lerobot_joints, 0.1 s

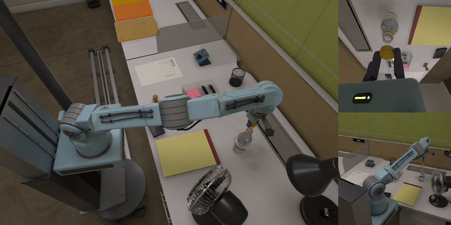R joints 22 65 48 49 -70 94 -125, 744 -71 269, 1 1 -100, -94 -34 -1, 30. Torso joints 589. Base. Camera 362 -474 1000, 6 58 -81, 99 -14 -3
{"j1.pos": 22.3, "j2.pos": 65.3, "j3.pos": 47.5, "j4.pos": 49.4, "j5.pos": -70.4, "j6.pos": 93.7, "j7.pos": -125.5, "grip.pos": 42, "t1.pos": 588.8, "forward.pos": 0.0, "left.pos": 0.0, "turn_left.pos": 0.0}

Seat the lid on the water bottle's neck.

{"j1.pos": 22.3, "j2.pos": 65.3, "j3.pos": 47.5, "j4.pos": 49.4, "j5.pos": -70.4, "j6.pos": 93.8, "j7.pos": -125.5, "grip.pos": 0, "t1.pos": 588.8, "forward.pos": 0.0, "left.pos": 0.0, "turn_left.pos": 0.0}
